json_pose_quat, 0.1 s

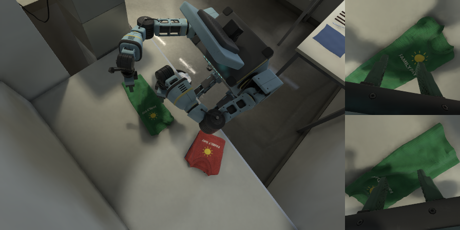R 605 -178 171, 0 1 -100, -38 -92 -1, 54. L 479 -27 169, 0 1 -100, 73 68 1, 51. Base. Camera 779 396 1117, -27 -29 -92, -84 53 8
{"right": {"position": [0.605, -0.178, 0.171], "rotation": [0.004, -0.981, 0.195, 0.000], "gripper": 0.054}, "left": {"position": [0.479, -0.027, 0.169], "rotation": [0.002, -0.397, -0.918, -0.004], "gripper": 0.051}, "base": [0.000, 0.000, 0.000]}

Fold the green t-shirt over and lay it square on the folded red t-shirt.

{"right": {"position": [0.611, -0.169, 0.171], "rotation": [-0.002, -0.987, 0.161, 0.000]}, "left": {"position": [0.476, -0.037, 0.170], "rotation": [-0.002, -0.328, -0.945, 0.005], "gripper": 0.055}}
